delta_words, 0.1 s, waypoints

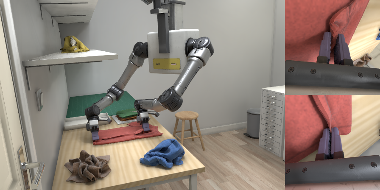R -320 550 1336, 14 82 -55, 18 -57 -80, 3. L -10 547 1426, 15 82 -55, 17 -57 -81, 11. Base. Camera 576, -1 22 98, 100 6 0

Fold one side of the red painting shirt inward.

R up 2 away 2 tipaway 0 open 17 L up 2 away 2 tipaway 0 open 8 B500500500
